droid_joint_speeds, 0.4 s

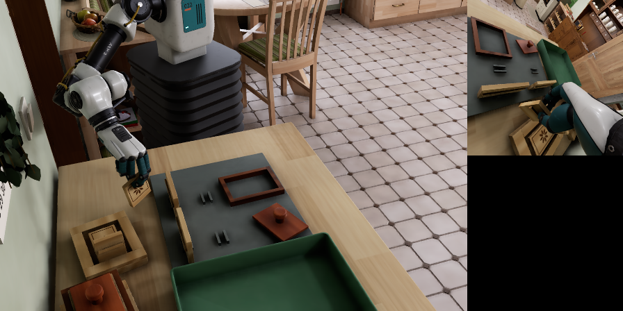R joints 26 54 99 57 -80 -16, 516 -478 980, 6 -16 -99, 93 36 0, 7, tips 17 40 122, 23 63 124, 5 62 122, -10 40 66, -21 39 59. Torso joints 327. Base. Camera 1445 -819 1679, -68 47 -56, 59 80 -5

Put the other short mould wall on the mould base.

[-0.35, 0.12, -0.06, -0.73, 0.31, 0.68, 1.00, 0.000, 0.000, 0.000, 0.000, 0.000, 0.000, 0.000, 0.000, 0.000, 0.000, 0.000, 0.000, 0.000, 0.000, 0.000, 0.000, 0.000, 0.000, 0.000]
